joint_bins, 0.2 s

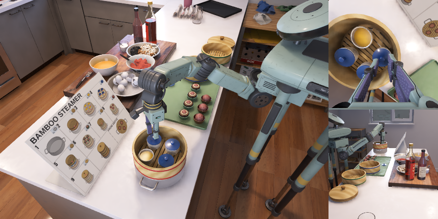R joints -41 120 -90 54 -66 107 33, 414 573 156, 0 0 -100, 92 -40 1, 24. Torso joints 600. Base. Camera 11 974 809, 48 -55 -68, -75 -66 0

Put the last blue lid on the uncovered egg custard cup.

150 132 136 150 133 124 131 59 128 128 128 128
